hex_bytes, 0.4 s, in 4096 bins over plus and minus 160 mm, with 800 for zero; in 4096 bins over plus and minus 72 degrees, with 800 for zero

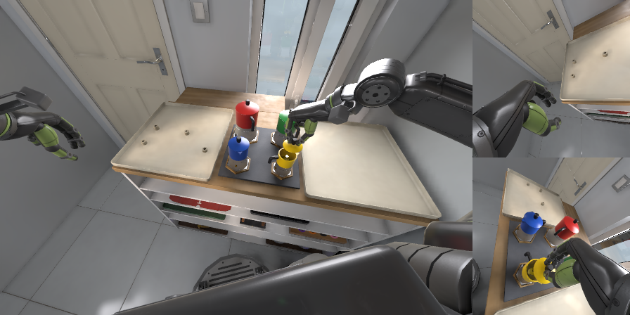R 179 335 345, 1 100 -3, -71 3 71, 7, tips 15 35 124, 24 57 126, 6 58 125, -10 43 56, -22 42 51. L -413 297 271, 1 100 1, 36 1 -93, 31, tips 16 -24 124, 23 -69 125, 6 -70 125, -10 -40 66, -21 -39 59. Base. Camera 501, 0 77 64, 100 0 0

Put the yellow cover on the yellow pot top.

87084F8C27FF7FF7F3FFF800800800800800800800800800800800800800800800800800800800800800AF0800800800800800800800800800800800800800800800800800800
